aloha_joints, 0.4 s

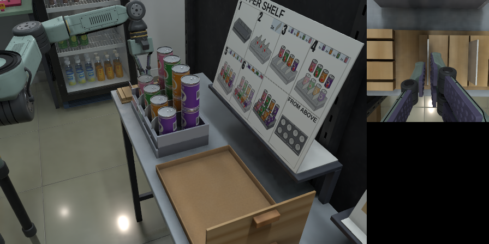R joints -84 92 85 83 70 95 88, 656 316 57, 0 -31 -95, -100 -1 0, 6. Torso joints 618. Base. Camera 385 -776 655, 29 75 -59, 93 -37 -1
[-1.468, 1.613, 1.479, 1.456, 1.222, 1.664, 1.542, 0.05, 0.618, 0.000, 0.000, 0.000]

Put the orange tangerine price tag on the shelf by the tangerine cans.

[-1.466, 1.630, 1.463, 1.451, 1.207, 1.680, 1.537, 0.00, 0.618, 0.000, 0.000, 0.000]
